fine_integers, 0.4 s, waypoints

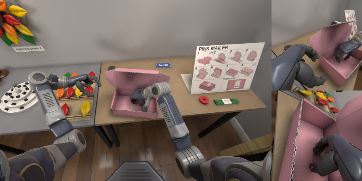R 484 -11 818, 7 -3 -100, 50 87 1, 33, tips 15 22 124, 24 71 125, 6 69 126, -10 40 67, -21 39 60. L 493 220 941, -21 -67 -72, -89 44 -15, 52, tips 15 -13 124, 23 -80 125, 7 -80 125, -10 -40 67, -21 -39 59. Base. Head 0 52. Camera 104 1 1432, 62 0 -79, 0 -100 0
48410,-1087,81798,7934,29597,-163,3272,1490,2241,12441,2366,7084,12526,623,6942,12555,-953,3991,6655,-2089,3880,6002,49295,21988,94131,12510,-21501,6850,5169,1471,-1315,12446,2334,-7976,12513,661,-7992,12501,-985,-4036,6663,-2119,-3893,5949,0,0,0,10,9090

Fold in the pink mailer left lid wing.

48158,-1333,80058,7927,29674,-301,1764,1589,2737,12445,2378,6651,12540,621,6952,12560,-956,3998,6656,-2068,3872,6005,50999,24436,93375,12135,-19589,7409,5149,1476,-1305,12445,2332,-7934,12592,665,-8010,12505,-1012,-4023,6588,-2104,-3926,5933,24,24,-3,20,9088
